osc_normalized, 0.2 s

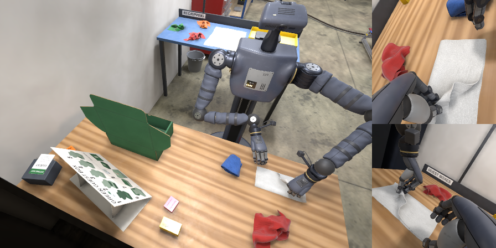R 384 136 66, 30 32 -90, 90 21 37, 40, tips 15 19 124, 21 75 125, 4 75 125, -12 75 122, -28 77 109. L 483 302 26, -19 19 -96, -68 69 27, 0, tips 15 -36 125, 22 -50 125, 3 -50 126, -12 -47 122, -28 -49 110. Base. Camera 1003 -134 962, -62 -18 -76, -30 95 2

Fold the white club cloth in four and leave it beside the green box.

[0.000, 0.000, 0.000, 0.000, 0.000, 0.000, 0.16, 0.000, 0.000, 0.000, 0.000, 0.000, 0.000, 0.000, 0.000, 0.000, 0.000, 0.000, 0.000, 0.000, 0.000, 0.000, -0.050, 0.050, -0.005, -0.019, -0.014, 0.000, 0.99, 0.000, 0.000, 0.000, 0.000, 0.000, 0.000, 0.000, 0.000, 0.000, 0.000, 0.000, 0.000, 0.000, 0.000, 0.000, 0.000, 0.000, 0.000]
